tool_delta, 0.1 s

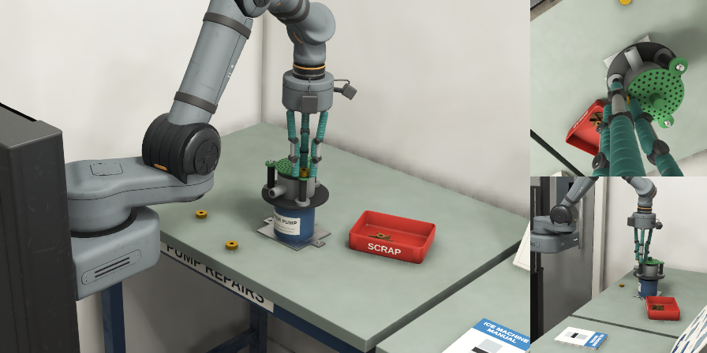R 94 733 1645, -1 100 0, -87 -1 50, 26. Base. Camera 912, 1 42 91, 100 -2 0

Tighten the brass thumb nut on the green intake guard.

R500500500500500486509 B500500500
